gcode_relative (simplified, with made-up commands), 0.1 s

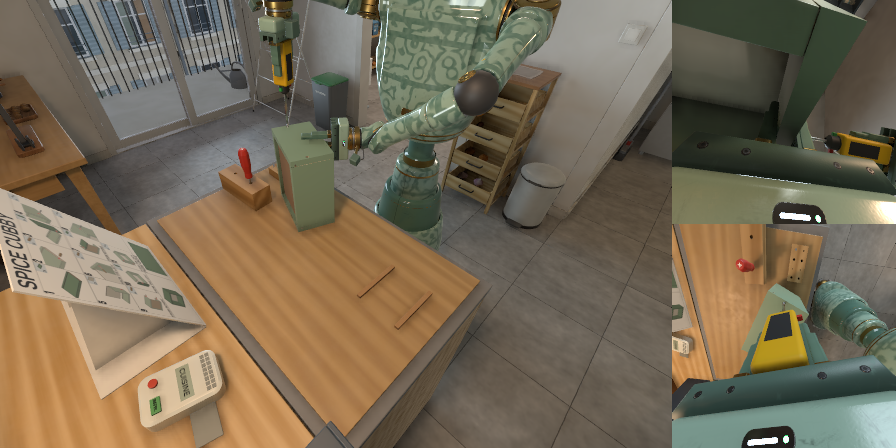R 472 -220 423, 2 -2 -100, -97 -24 -2, 42. L 494 -136 251, 68 -73 0, 0 0 100, 16. Base. Camera 1082 458 704, -56 -46 -68, -63 77 -1

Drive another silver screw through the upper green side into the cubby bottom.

T1 G91 G1 X0.0 Y0.0 Z0.0 A0.0 B0.0 C0.0 S31.6
T2 G91 G1 X0.0 Y0.0 Z0.0 A0.0 B0.0 C0.0 S0.4
